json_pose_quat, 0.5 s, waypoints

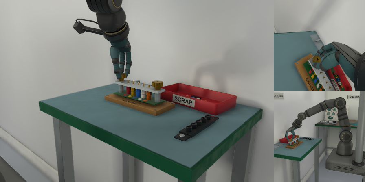R 491 146 72, -2 0 -100, 94 33 -1, 19, tips 12 24 104, 21 55 105, 6 55 105. Base. Camera 39 -320 206, 72 64 -27, 67 -74 0
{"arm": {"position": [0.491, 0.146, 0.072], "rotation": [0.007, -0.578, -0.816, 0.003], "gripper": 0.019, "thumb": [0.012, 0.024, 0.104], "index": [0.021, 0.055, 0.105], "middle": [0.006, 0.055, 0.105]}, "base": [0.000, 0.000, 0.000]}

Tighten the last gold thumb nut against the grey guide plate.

{"arm": {"position": [0.492, 0.146, 0.073], "rotation": [0.002, -0.890, -0.456, 0.003], "gripper": 0.004, "thumb": [0.015, 0.037, 0.100], "index": [0.019, 0.047, 0.103], "middle": [0.005, 0.050, 0.103]}}
